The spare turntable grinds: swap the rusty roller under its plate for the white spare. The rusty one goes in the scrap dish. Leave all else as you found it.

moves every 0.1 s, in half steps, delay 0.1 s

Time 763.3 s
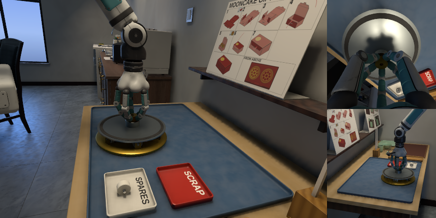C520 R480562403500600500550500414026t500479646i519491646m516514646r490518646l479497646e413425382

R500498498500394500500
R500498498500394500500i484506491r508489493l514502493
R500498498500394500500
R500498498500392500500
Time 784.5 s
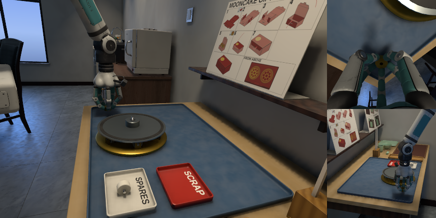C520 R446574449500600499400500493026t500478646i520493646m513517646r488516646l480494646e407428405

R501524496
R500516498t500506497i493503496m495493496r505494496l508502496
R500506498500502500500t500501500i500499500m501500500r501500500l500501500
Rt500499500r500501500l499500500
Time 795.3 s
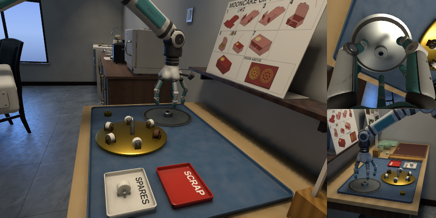C520 R512562458500600500400500499131t500424650i588471645m543559651r457559650l412471646e436451409

Rt500490497i515495488l484495488
Rt500496499
Rt500499500r499501500
R499492494501502496500t500507500i503499497m499498500r501498500
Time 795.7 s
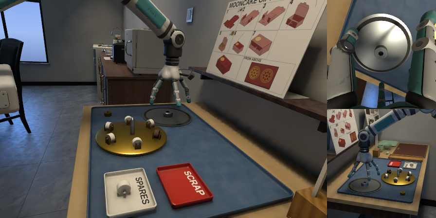C520 R512562458500600500400500499158t500409647i609464632m552572647r448573646l387463629e436451409

R495476483506508489500t500511500m496495500r504494500
R487462468513516480500t500511500m495493500r506492500
R480464446520530473500t500509500m494492500r506492500
R476476432525542469500t500507500m494492500r506492500
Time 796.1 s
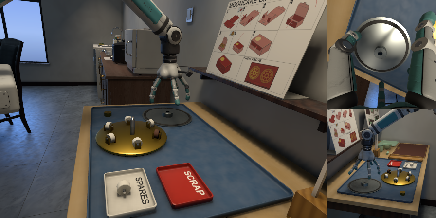C520 R510557454511599506401510508145t500421647i610464632m548566647r452566647l387463629e428439402

R474486423531554470500t500505500m494491500r506491500
R474492423532564475500t500504500m493491500r506491500
R474498423530568487500t500505500m493491500r507491500
R476500423522566503500t500506500m493491500r507491500
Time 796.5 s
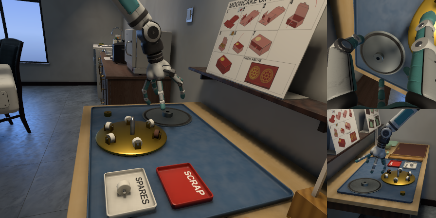C520 R506554438535592518417522551123t500428647i610464632m540555647r460555647l387463629e416428391

R479500424507568531500t500507500m494491500r507491500
R481498426499568548500t500508500m494491500r507491500
R479498424505568531500t500508500m493491500r507490500
R476500423516568502500t500508500m493490500r507490500
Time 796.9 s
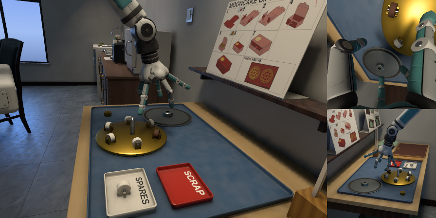C520 R502555422522597508450504586099t500437647i610464632m533545647r468545647l387463629e416427387

R470500420525568480500t500508500m493490500r507490500
R472500423529566470500t500508500m493490500r507490500
R475500427521556481500t500509500m493490500r507490500
R478500434515546496500t500510500m493491500r507491500
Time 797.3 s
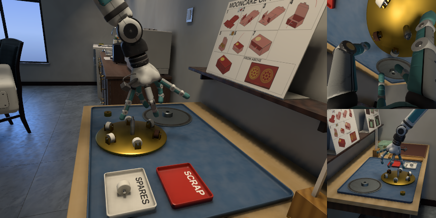C520 R496555406539591512496489599073t500447647i610464632m524533647r476533647l387463629e406421379

R486500449508532501500t500511500m496495500r503495500
R491500468504518501500t500511499m497496499r503496499
R496498485502508500500t500511499
Rt500506500r501498500
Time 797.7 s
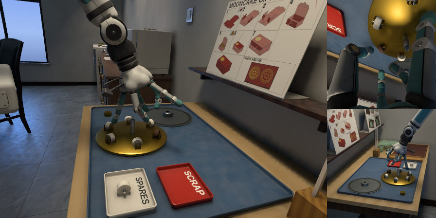C520 R494555397541591509516483597053t500461647i610464632m519526647r481526647l387463629e404420377

Rt500505500m499499500
Rm500501500r500501500
Rt500505498i502500498m497496499r503496498l501500501
Rt500502500i503499497m500499500r501500500l501500500
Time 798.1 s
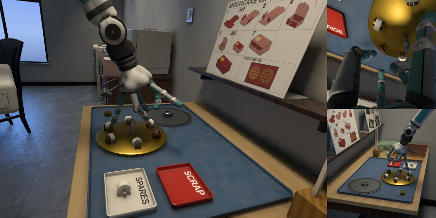C520 R494555397541591509517483597046t500468646i610464632m518525646r482524646l387463629e404420377

Rt500503499i503499497m499498499r501498499
Rt500508497i501500499m496495497r504494497l502501502
Rt500501500i503499497m500500501r499500500l497499497
Rt500498502i504499496m502502502r498503502l497499497
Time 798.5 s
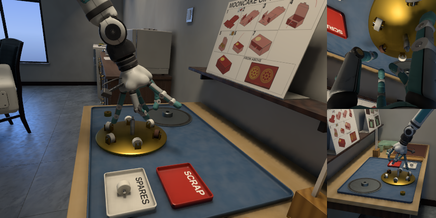C520 R494555397541591509517483597035t500474644i609465633m515521645r485520644l391465633e404420377

R498500500t500496502i504499496r497504502l496499496
Rt500498501
hold
Rm500501500l498499498
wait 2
R508504501499500508500l496499496
